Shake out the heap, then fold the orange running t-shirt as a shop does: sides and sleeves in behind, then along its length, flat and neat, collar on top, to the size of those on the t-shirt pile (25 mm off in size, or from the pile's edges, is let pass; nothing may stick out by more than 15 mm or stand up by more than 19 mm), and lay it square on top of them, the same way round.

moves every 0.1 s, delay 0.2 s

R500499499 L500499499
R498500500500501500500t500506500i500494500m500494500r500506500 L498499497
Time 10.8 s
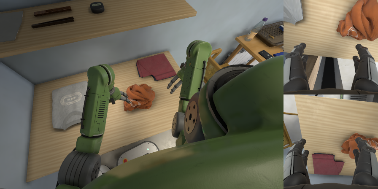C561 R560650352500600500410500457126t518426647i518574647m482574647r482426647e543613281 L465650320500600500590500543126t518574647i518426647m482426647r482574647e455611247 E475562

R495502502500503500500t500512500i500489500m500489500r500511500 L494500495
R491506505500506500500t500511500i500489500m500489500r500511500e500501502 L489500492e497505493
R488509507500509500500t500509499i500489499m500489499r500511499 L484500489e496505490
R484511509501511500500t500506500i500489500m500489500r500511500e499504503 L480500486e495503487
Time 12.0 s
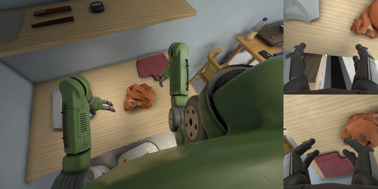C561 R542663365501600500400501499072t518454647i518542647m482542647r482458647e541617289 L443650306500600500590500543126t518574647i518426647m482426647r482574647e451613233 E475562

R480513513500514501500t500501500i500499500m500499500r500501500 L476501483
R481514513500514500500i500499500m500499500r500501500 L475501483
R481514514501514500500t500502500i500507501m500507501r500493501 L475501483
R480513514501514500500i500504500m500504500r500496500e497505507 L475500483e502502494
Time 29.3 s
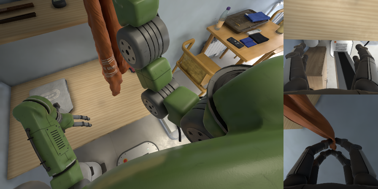C561 R474486372458521588435425487001t518499646i518516648m482504647r482496647e503549314 L417653288500600500590500543126t518574647i518426647m482426647r482574647e454615225 E475562

hold
hold
R502500498
R503500498
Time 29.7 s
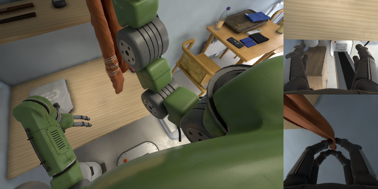C561 R474485372458521588435425486001t518499646i518516648m482504647r482496647e503549315 L417653288500600500590500543126t518574647i518426647m482426647r482574647e454615225 E475562

hold
hold
hold
hold
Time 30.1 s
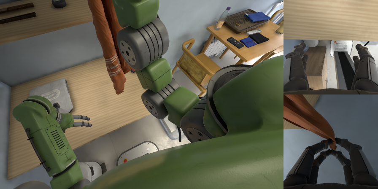C561 R474486372458521588435425486001t518499646i518516648m482504647r482496647e503549315 L417653288500600500590500543126t518574647i518426647m482426647r482574647e454615225 E475562

E506488
E519462
E535431
E547409
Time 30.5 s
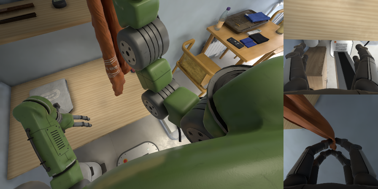C560 R476486372458521589435425487001t518499646i518516648m482504647r482496647e504549314 L417653289500600500591500542126t518574647i518426647m482426647r482574647e454615225 E475560

E548408
E537428
hold
hold
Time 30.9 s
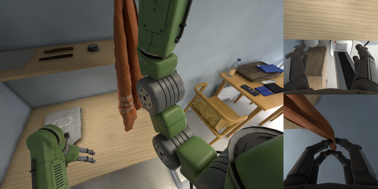C540 R500491370475521595434425499001t518499646i518516648m482504647r482496647e517555308 L428658298500600500597500525126t518574647i518426647m482426647r482574647e452620229 E486540

hold
hold
hold
hold
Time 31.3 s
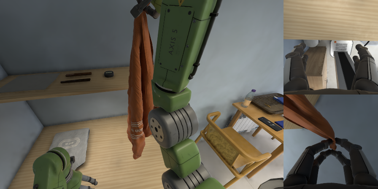C534 R507493369480521596434425502001t518499646i518516648m482504647r482496647e521556306 L431660301500600500598500521126t518574647i518426647m482426647r482574647e452622231 E488534

hold
hold
hold
hold
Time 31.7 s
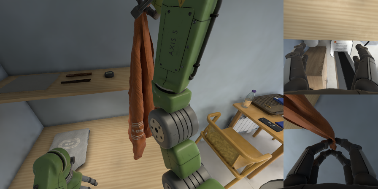C534 R507493369480521596434425502001t518499646i518516648m482504647r482496647e521556306 L431660301500600500598500520126t518574647i518426647m482426647r482574647e452622231 E489534

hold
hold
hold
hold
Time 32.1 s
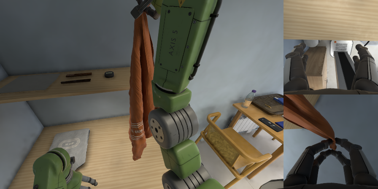C534 R507493369480521596434425502001t518499646i518516648m482504647r482496647e521556306 L431660301500600500598500520126t518574647i518426647m482426647r482574647e452622231 E489534

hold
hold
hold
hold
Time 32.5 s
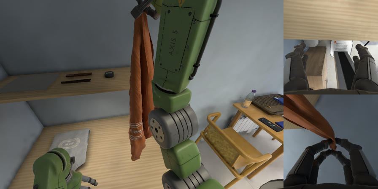C534 R507493369480521596434425502001t518499646i518516648m482504647r482496647e521556306 L431660301500600500598500520126t518574647i518426647m482426647r482574647e452622231 E489534

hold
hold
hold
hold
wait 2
